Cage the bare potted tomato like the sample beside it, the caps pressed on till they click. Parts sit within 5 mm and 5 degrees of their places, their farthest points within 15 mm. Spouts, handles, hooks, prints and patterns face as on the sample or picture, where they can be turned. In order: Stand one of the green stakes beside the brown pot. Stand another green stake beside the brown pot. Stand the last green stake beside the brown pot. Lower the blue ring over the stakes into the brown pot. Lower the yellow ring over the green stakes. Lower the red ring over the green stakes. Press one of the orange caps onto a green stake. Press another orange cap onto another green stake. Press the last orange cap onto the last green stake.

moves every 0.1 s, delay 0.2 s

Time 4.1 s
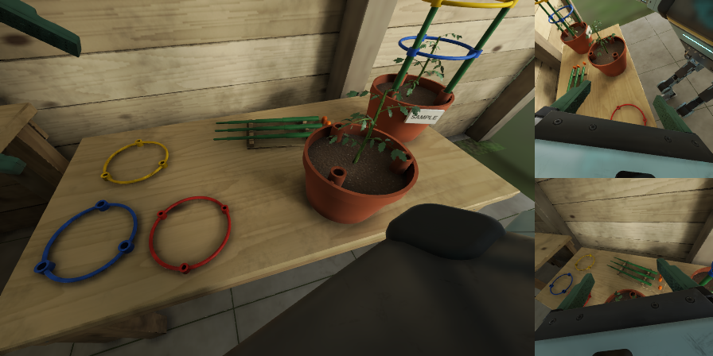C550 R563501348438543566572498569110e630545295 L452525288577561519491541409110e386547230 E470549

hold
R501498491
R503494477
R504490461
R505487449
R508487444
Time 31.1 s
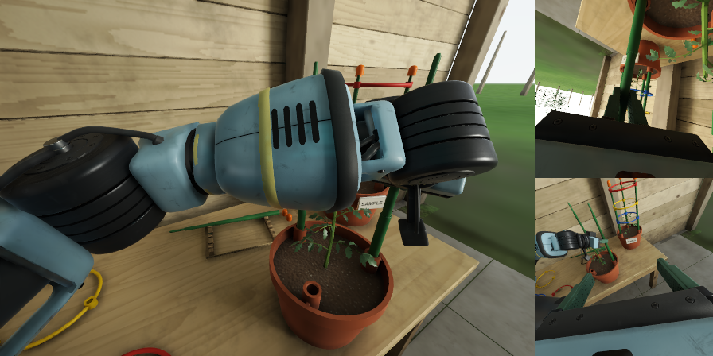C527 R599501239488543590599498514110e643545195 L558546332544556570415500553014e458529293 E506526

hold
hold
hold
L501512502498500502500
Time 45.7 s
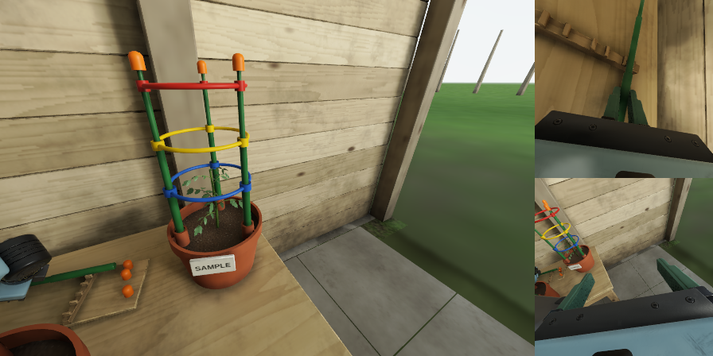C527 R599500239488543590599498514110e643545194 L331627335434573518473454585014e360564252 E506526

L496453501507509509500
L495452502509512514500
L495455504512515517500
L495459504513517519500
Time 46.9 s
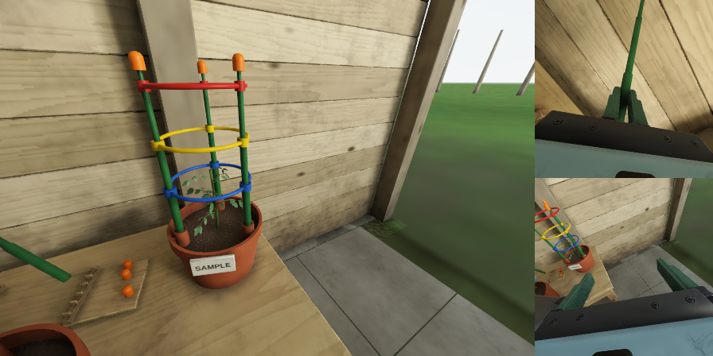C527 R599500239488543590599498514110e643545194 L330578340439501579559434546014e352553225 E506526

L530469521512518520500
L538469524512517521500
L543469524512517521500
L545473517512518520500
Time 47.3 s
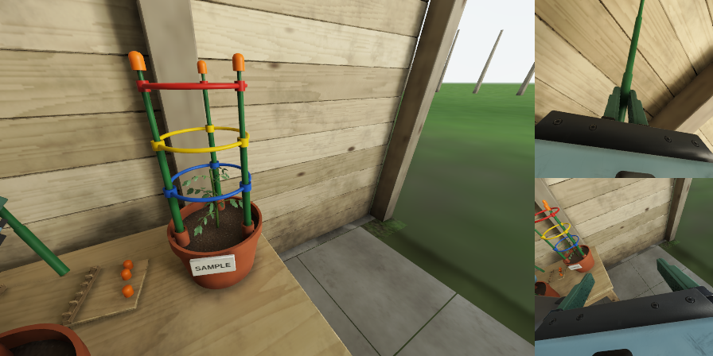C527 R599500239488543590599498514110e643545194 L341564347465471589585451517014e352553226 E506526

L543476508512518519500
L541481498513518519500
L538484493513518517500
L529488494510515514500
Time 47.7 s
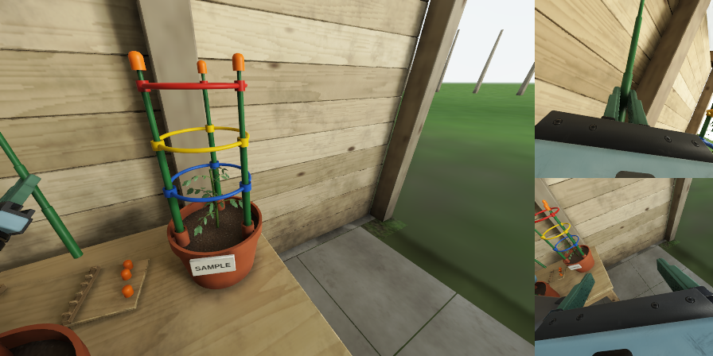C527 R599500239488543590599498514110e643545194 L360553354501450587597479487014e353556233 E506526

L518490497507510510500
L509494499504505506500
L503498500501502502500
hold
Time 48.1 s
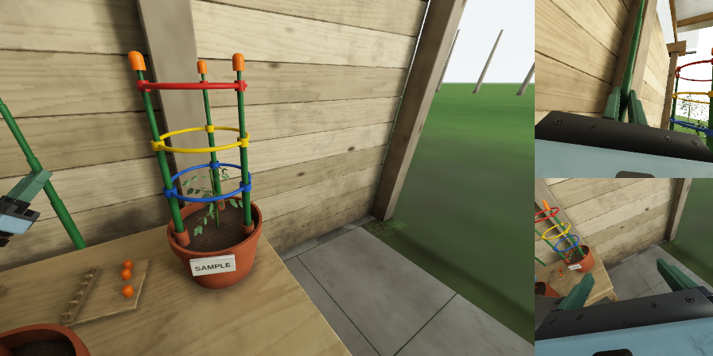C527 R599500239488543590599498514110e643545194 L371548352527442577594500467014e354558236 E506526

hold
hold
B497502500
B491507500
L499499498 B485512500
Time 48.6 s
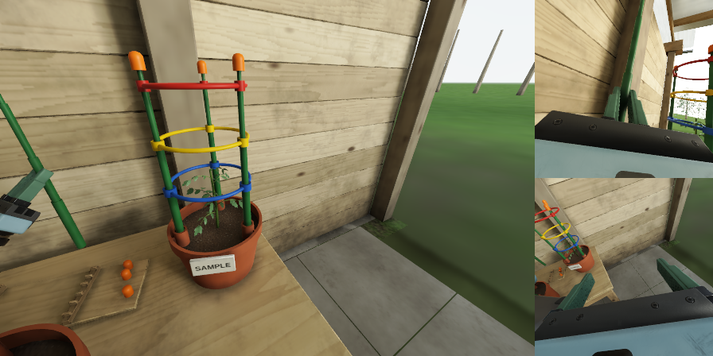C527 R599500239488543590599498514110e643545194 L371548352528442577594500466014e354558236 E506526

B479516500
B474520501
B469524501
B464527501
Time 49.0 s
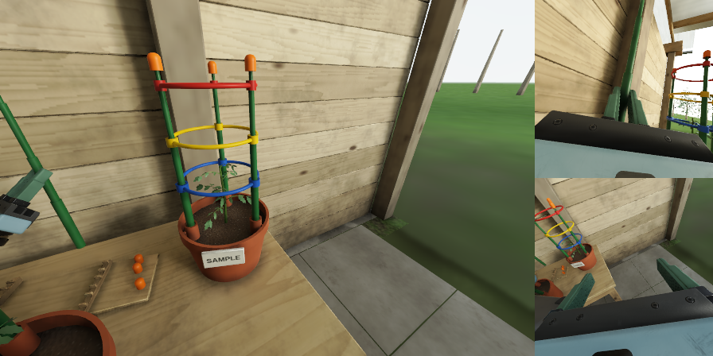C527 R599500239488543590599498514110e644545195 L371548351528442577594500466014e355558237 E506526

B460530500
B457533500
B454535501
B453536501
